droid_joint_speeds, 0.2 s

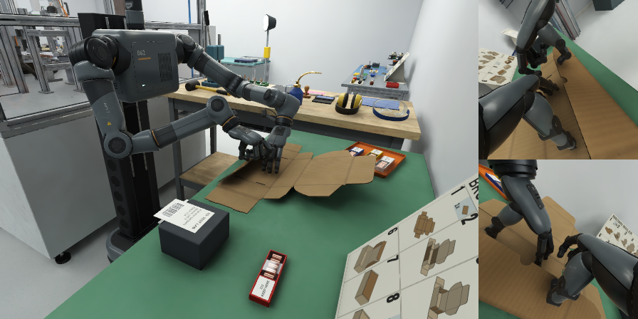R joints 18 12 -37 104 -15 -75 48, 591 -52 872, 22 1 -97, 97 -4 22, 29, tips 17 15 108, 27 76 109, 6 44 75, -13 40 67. L joints 47 31 -42 79 80 -68 -46, 613 43 836, 2 -3 -100, -10 99 -3, 96, tips 17 11 121, 29 -106 123, 6 -108 124, -18 -107 121. Torso joints 639. Base. Camera 908 -786 1275, -41 79 -44, 88 47 3

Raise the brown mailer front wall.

[-0.23, 0.06, -0.10, 0.43, -0.24, -0.09, 0.03, 0.67, 0.000, -0.007, 0.004, 0.000, 0.011, 0.005, 0.000, 0.000, 0.000, 0.000, 0.000, 0.000, -0.01, 0.01, 0.00, 0.03, -0.01, 0.00, 0.02, 0.09, 0.000, 0.000, 0.000, 0.000, 0.000, 0.000, 0.000, 0.006, 0.003, 0.000, 0.000, 0.000, 0.000, 0.000, 0.000, 0.00]
